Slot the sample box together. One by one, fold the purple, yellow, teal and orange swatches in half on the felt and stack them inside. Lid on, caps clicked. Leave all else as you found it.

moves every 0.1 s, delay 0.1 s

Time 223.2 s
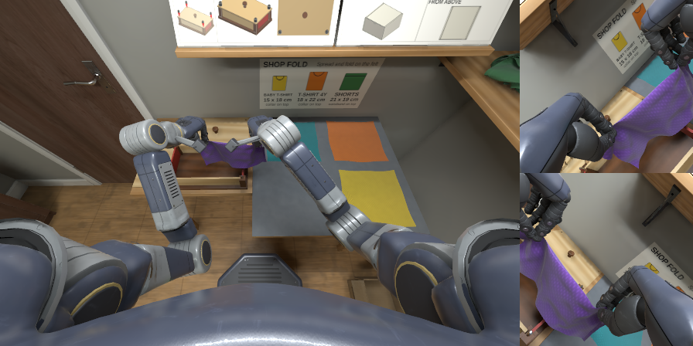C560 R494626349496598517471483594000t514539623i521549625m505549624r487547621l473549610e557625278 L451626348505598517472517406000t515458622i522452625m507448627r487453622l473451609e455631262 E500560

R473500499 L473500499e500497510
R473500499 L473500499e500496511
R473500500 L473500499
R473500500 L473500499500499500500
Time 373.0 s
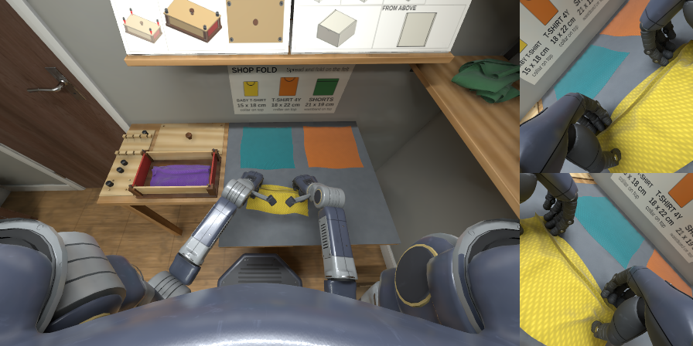C560 R539680326501600500478500597035t515519625i521570625m504569625r487569622l472571609e544631225 L496680330501600502467502406036t515482624i521430625m504432626r487430622l472429609e443634239 E500560

Rt500507499i500495500m500495500r500495500l500495500 Li500505500m500506500r500505500l500505500
Rt500505499i500495500m500495500r500495500l500495500 Li500505500m500506500r500505500l500505500
Rt500503499i500494500m500495500r500495500l500495500 Lt500499500i500505500m500506499r500505500l500505500
R500502499i500494500m500495500r500494500l500494500 Li500505500m500506499r500505500l500505500
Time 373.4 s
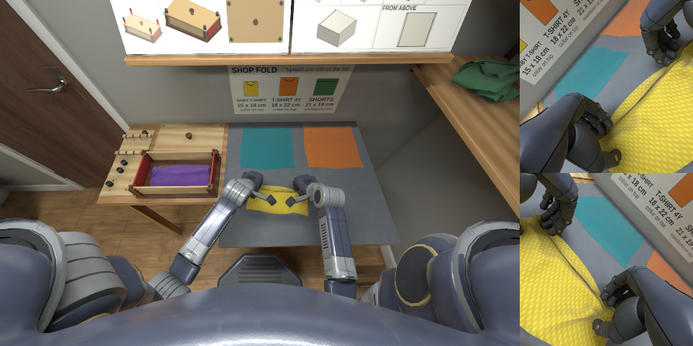C560 R539680326501600500478500597026t515523625i521565626m504563625r487563622l472565609e544631224 L496680330501600502467502406031t515483624i521435625m504438626r488436622l472435609e443634239 E500560

Ri500494500m500495500r500494500l500494500 Li500505500m500506500r500505500l500505500
Ri500493499m500495500r500494500l501494500 Li500505500m500505500r500505500l500505500
Ri500497499m500495500r500494500l501494500 Li500505500m500505500r500505500l500505500
Rm500495500r500494500l500494500 Li500505500m500506499r500506500l500505500
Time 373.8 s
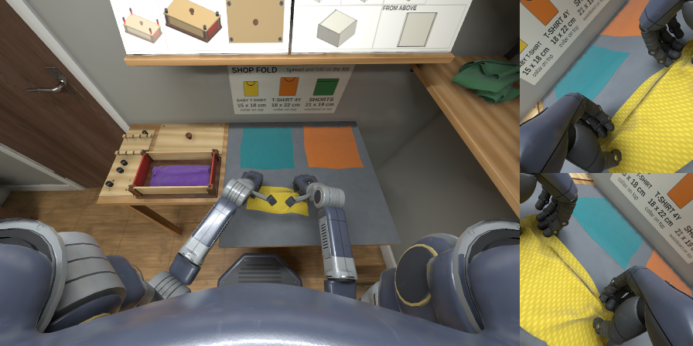C560 R539680326500600500478500597020t515524624i521561626m504557626r487556622l472558609e544631224 L496680330501600502467502406025t515483624i521441625m504444626r487442622l472441609e443634239 E500560

Rm500494499r500494500l500495500 Li500506500m500506500r500506500l500505500
R500502498500501500500m500494500r500494500l500495500 Li500506500m500506500r500506500l500505500
Rm500494500 L499502498500500500500i500506499m500506499r500506500l500505500
Rm500495500 Lt500495500m500502499l500504500
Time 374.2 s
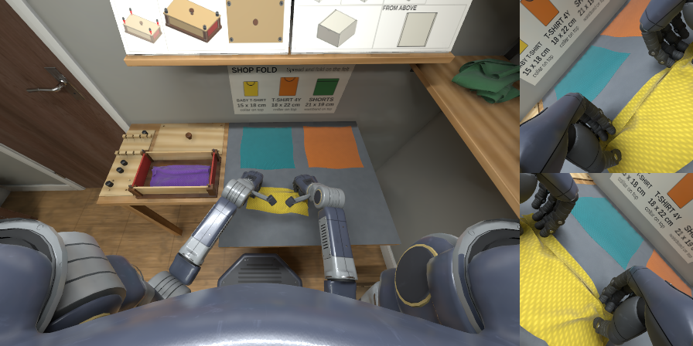C560 R539680326500600501478499598017t515524624i521560626m504552626r487549622l472551610e544631224 L496680330501600502467503406019t515482624i521448626m504449626r487449622l472447609e443634239 E500560

Rt501516497i499493498m500496498r500502499l500501500 L498502498500500500500t501480497i499507497m501505497
Rt503530491i499485495m501493495r500502500l500501500 Lt503467491i498513494m501508496
Rt504538485i499480492m501491494r500501500 Lt504460485i498518491m501511495
Rm501491495r500499500l500499500 Lt504469487i498516492
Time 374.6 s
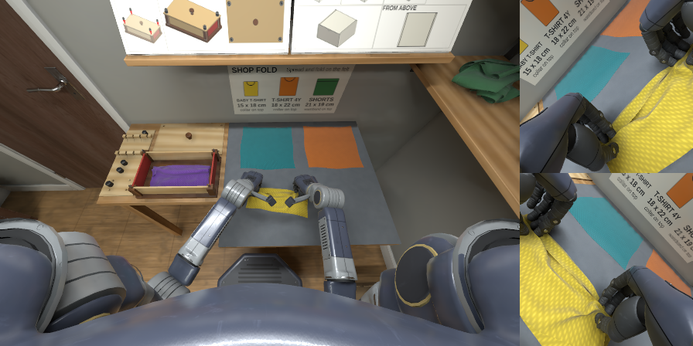C560 R539680326500600501478499598001t516535622i521554624m504548625r487548621l472550609e544631224 L496680330501600503466503406000t515469623i521455623m504454624r487454622l472451609e443634239 E500560

Rt503529486i498484493m501489495 Lt503469486
Rt503530486i496484493m502488495 Lt503469486i497518490
Ri496483493r500499500 Lt503469486
hold
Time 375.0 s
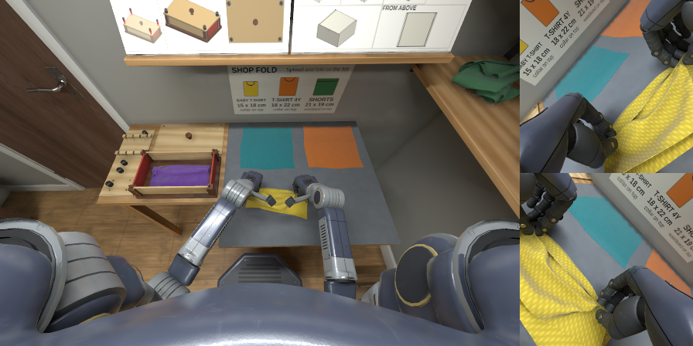C560 R539680326501600501479499598000t517536623i524553624m505549626r487548622l472550609e544631224 L496680330501600503466503406000t517466623i521454624m507455625r487454622l472451609e443634239 E500560

Rt502532485 Li497519490
Ri502483492
Ri503483492 Lt502469485
R500501498m499488493 L500501499
